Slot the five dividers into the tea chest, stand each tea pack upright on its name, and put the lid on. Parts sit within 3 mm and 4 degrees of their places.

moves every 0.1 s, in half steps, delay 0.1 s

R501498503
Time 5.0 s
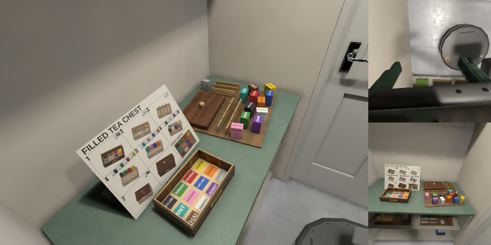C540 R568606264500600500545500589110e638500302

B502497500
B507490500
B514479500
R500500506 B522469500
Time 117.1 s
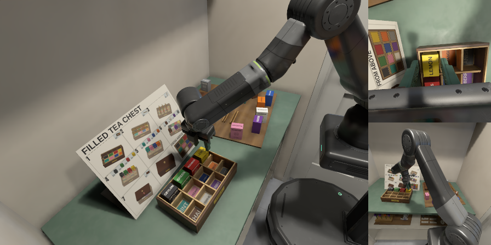C540 R509639390510598514581500441041e578526378

R565468601495496502500
R567480606495496502500
R567486606495494502500
R569490607497494503500
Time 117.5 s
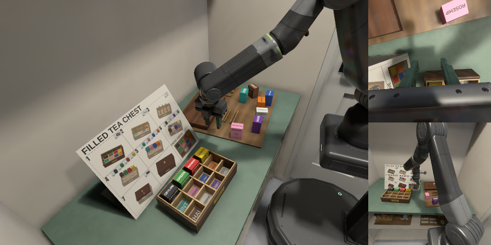C540 R523634413508599510583499444041e588517390

R569492607497496503500
R568496609497496503500
R568500609497496503500
R568502609497496503500
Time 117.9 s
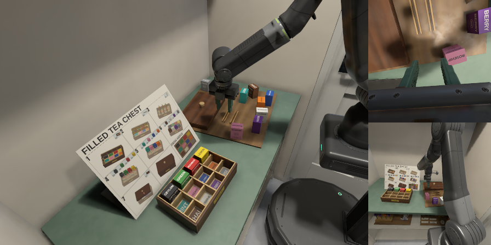C540 R537633436505600507585500447041e596512402

R567502606495496502500
R567504606495496502500
R567508606497494501500
R567512606497494501500
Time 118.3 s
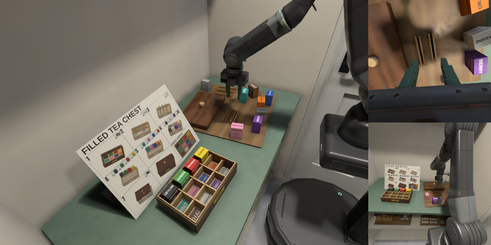C540 R551635459503600503587499450041e601511414

R567514606497496503500
R566518603497496503500
R563524596497496503500
R546526571
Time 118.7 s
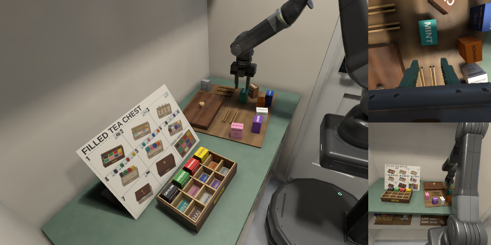C540 R565639481500600500588500453041e605515429

R527524542500498500500
R511514517
hold
hold
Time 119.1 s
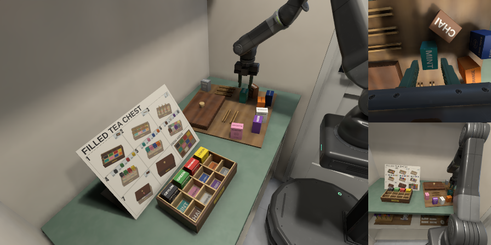C540 R569643487500600500589500454041e605517433

hold
R501500498
hold
R500500496
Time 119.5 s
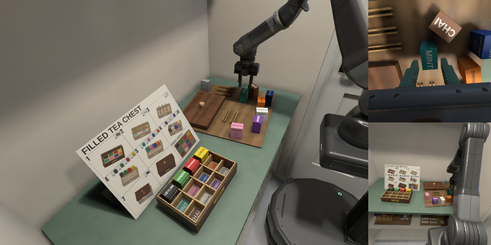C540 R569643487500600500589500454041e604517433

hold
R500500496
hold
hold
hold
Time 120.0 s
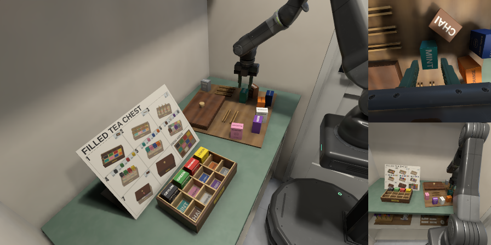C540 R569643486500600500589500454041e604517433

R502510501500502500510
R502524501500504500500
R500530500
R501526498
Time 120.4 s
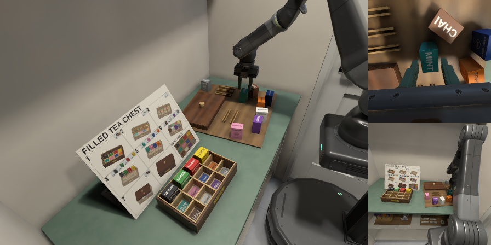C540 R569647487500600500588500452051e602519435

R501514496
hold
R501498498
hold
hold
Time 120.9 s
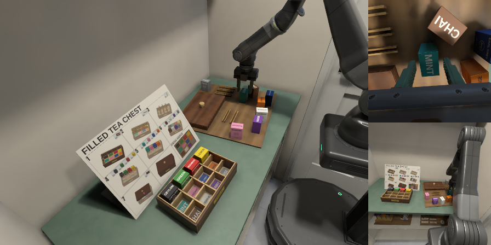C540 R569649486500600500588500452051e601520436

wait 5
R500496500500500500460
R500496500500500500460
R503498499500500500460
hold
R501500498502500501460
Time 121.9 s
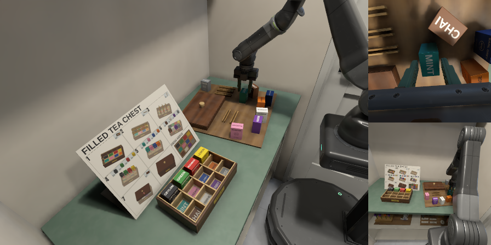C540 R569649487500600500588500452034e601520436

R501498498502500501490
R501490498499500502490
R501474498499500502490
R501448498
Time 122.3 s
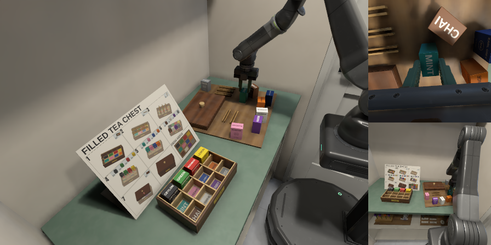C540 R569647487499600500588500452033e603519435

R501418498
R495406490501496498500
R489414472501486498500
R473434445500470500500
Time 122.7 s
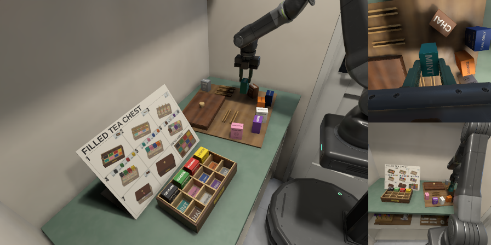C540 R567629484500600501590500456033e610511427

R457454416500452500500
R443470396500440500500
R439478388498438499500
R442484387498436499500
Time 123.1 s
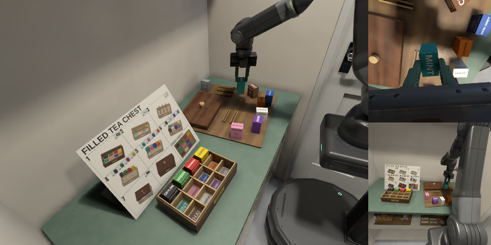C540 R556622464500600501600500495033e610507414

R442488387500436500500
R442492387499436502500
R439494388497436501500
R439496388498436499500
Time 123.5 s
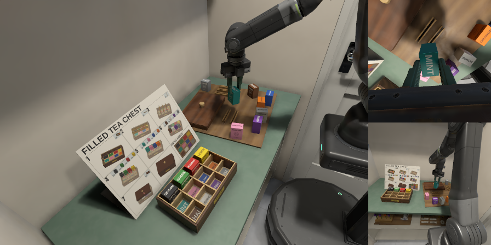C540 R543620440500600501591500542033e608506403

R439498388500436500500
R441498389499436502500
R441498389497436501500
R441500389498436499500
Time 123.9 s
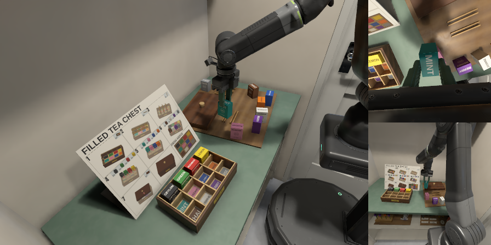C540 R530620416500600500562500579033e602508394

R439502388500436500500
R441502389499436502500
R441504389497436501500
R440504390498436499500
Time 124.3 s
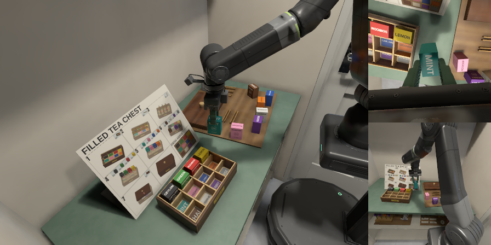C540 R517620392500600500518500598033e595512383

R440506390500436500500
R443506389499436502500
R443508389499438502500
R442510391499438502500
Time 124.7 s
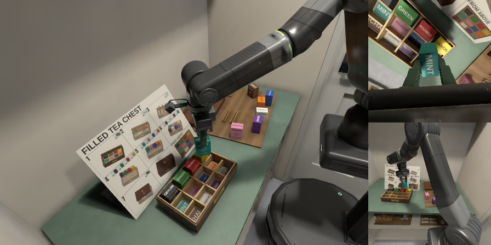C540 R503622368500600501471499596033e586521372

R440512392497436501500
R443514394497438501500
R445518396499440502500
R455522413499450502500
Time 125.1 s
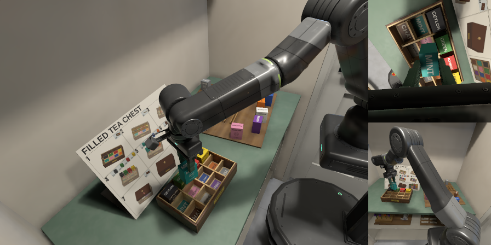C540 R490626345500600500431500572033e576534360

R470524442500466500500
R485516471500482500500
hold
R502498501
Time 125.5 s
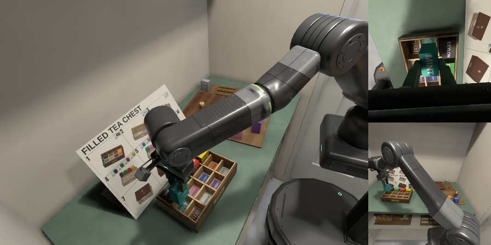C540 R486630336500600501420500560032e572541355

hold
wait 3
R503498503
R505498504
hold
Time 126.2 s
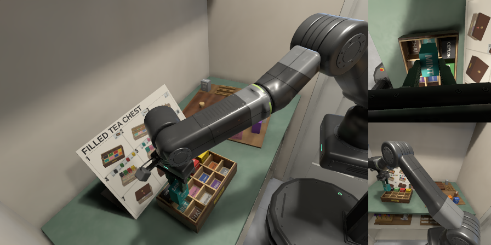C540 R486630337500600500420500560032e572541355

hold
hold
R502514501
R502532501
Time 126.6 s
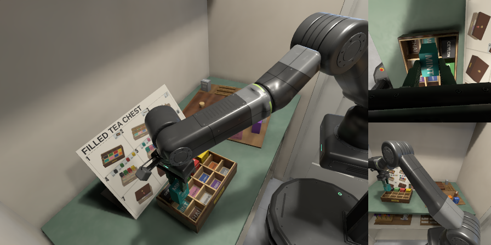C540 R486631337500600500420500560032e572541355

R502550501
R504558501
R504558501
R502550501
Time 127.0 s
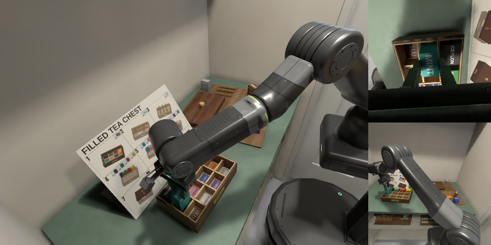C540 R486643337500600500420500560032e569546354

R502534501
R502522501
R504510501
hold
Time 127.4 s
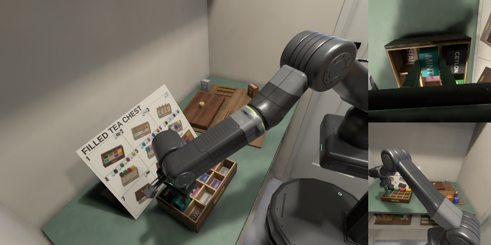C540 R486649337500600500420500560032e568548353

hold
hold
R502498501500500500510
R502498501500500500509
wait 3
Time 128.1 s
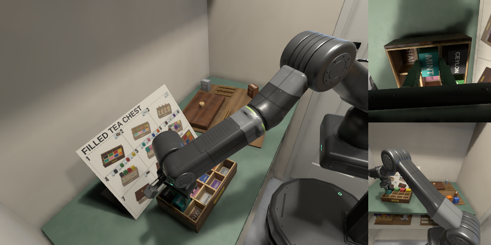C540 R486649337500600501420500560043e568548353

hold
R503488499
R503472499
R513454516499506502500
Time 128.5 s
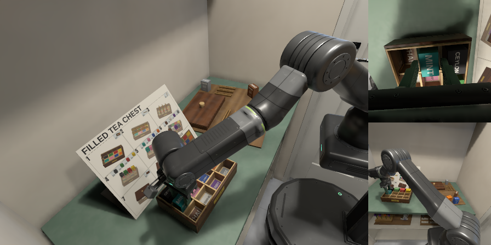C540 R486647337500600500420500560041e568547353

R532442542500518500500
R552444566500528500500
R565458584500536500500
R572472593500542500500
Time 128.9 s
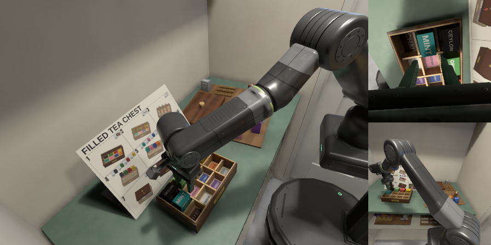C540 R494637347500600500430499571041e576533361

R573482597500544500500
R573488597500544500500
R575492596501544498500
R575496596501542498500
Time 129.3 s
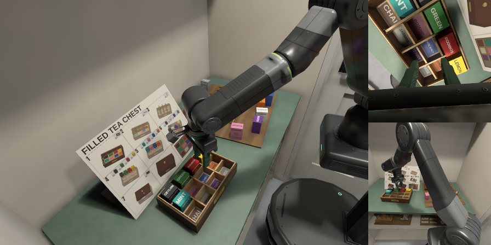C540 R509633367499600500457500590041e586520372

R575500598500542500500
R575502598500544500500
R575506596500544500500
R573510596501542498500
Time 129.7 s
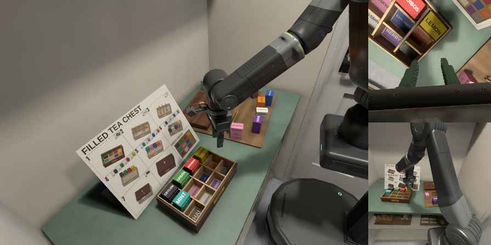C540 R524634388499600500488500599041e594513383

R573512597501542498500
R571516595500542500500
R569522590502542501500
R556526574502534501500
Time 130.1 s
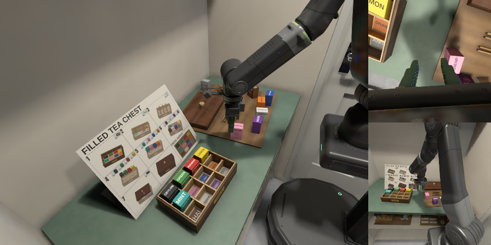C540 R540637409499600499519501598041e599509392

R538528548501520498500
R521522525501510498500
hold
hold
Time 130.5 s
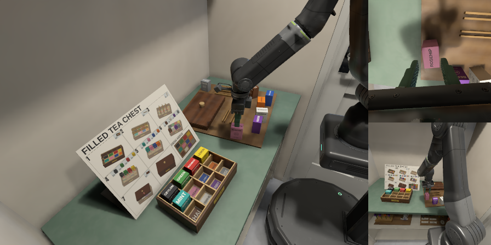C540 R546643418500600500533500594041e598510396

hold
hold
hold
R501500498
hold
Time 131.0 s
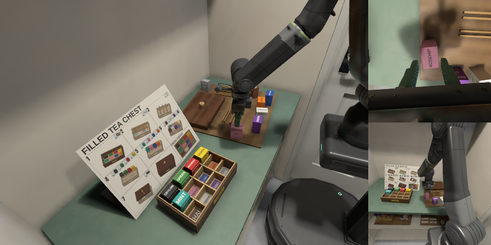C540 R546643418500600500533500595041e598510396

hold
hold
R501512503500500500510
R500524504
R499530502
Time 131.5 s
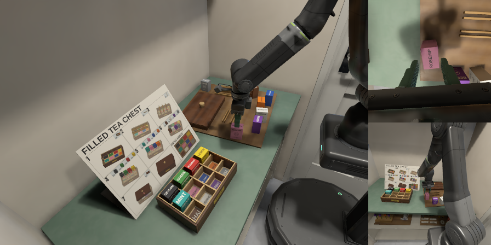C540 R546645418500600500533500595041e596512396

R502526501
R502516501
hold
hold
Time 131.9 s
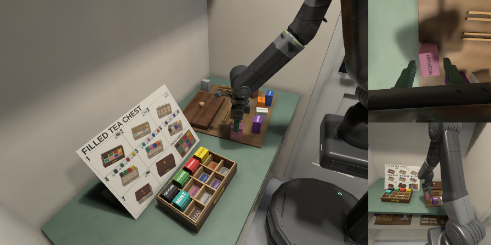C540 R546649418500600500533500595051e593514396

R503498499
hold
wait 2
R502498501499500502460
R502498501499500502460
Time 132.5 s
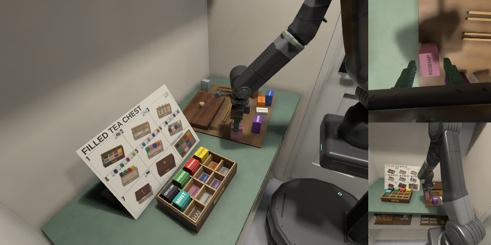C540 R546649418500600500533500595051e593514396

R502498501500500500460
hold
R503498499500500500460
hold
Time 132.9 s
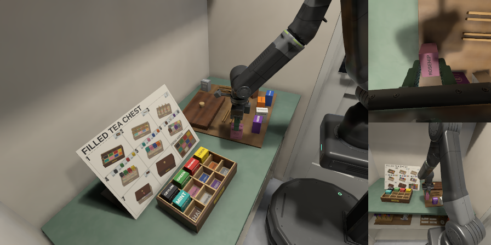C540 R546649418500600500533500595033e593514396

R503490499
R502476501
R502450501
R502422501
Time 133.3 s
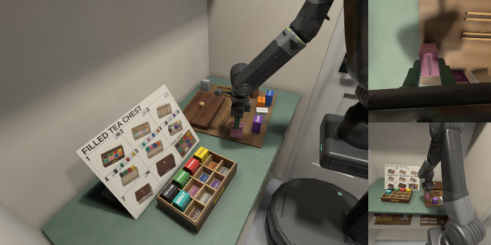C540 R546644418500600500533500595032e597511396

R496406492500506500500
R488404476500516500500
R469420452500536500500
R449444425500558500500
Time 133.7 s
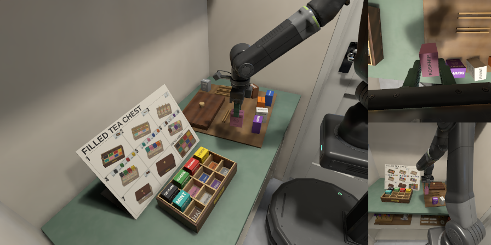C540 R542625413499600500545500589032e609504392

R433468409498572499500
R429482403498576499500
R428490401498578499500
R429496399499580502500
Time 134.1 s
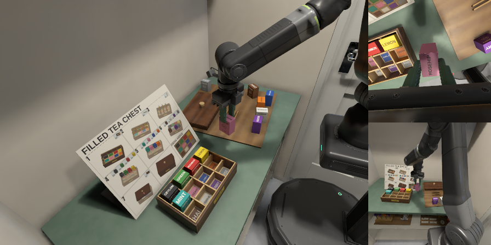C540 R527620393501600500585499552032e602508384

R430500401499580502500
R430504401499580502500
R430510401497578501500
R430514401497578501500
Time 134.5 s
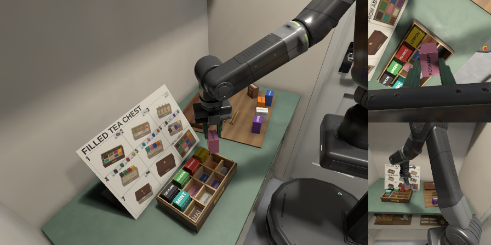C540 R512621371500600500600500496032e592515374

R432520407499576502500
R437526411499574502500
R450528428499560502500
R467528456499538502500
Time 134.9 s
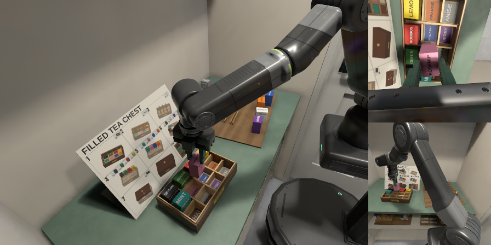C540 R498626352500600501585500447032e581527364

R486522480499518502500
hold
hold
hold
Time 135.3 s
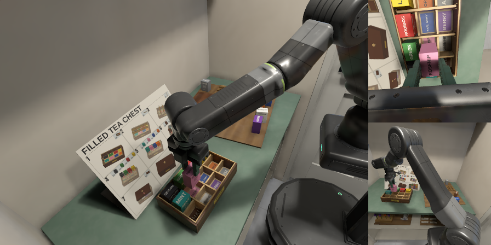C540 R496629350500600500580501440032e579530362

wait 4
R503498503
hold
hold
hold
R502514501
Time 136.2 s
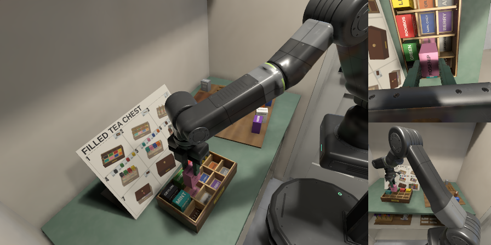C540 R496629350500600500580501440032e579530362

R502532501
R502552501
R502560501
R502556501
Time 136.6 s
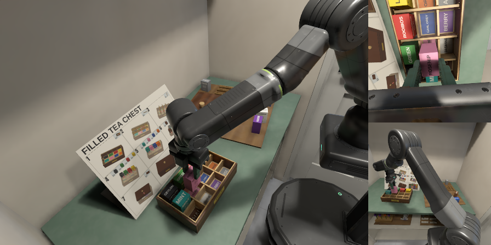C540 R496638350500600500580500440032e575534361

R504548501
R504536501
R504524501
R502510501
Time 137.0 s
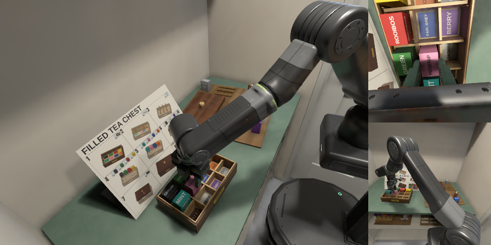C540 R496648350500600500580500440032e573538360

hold
R502498501
hold
R502498501500500500510
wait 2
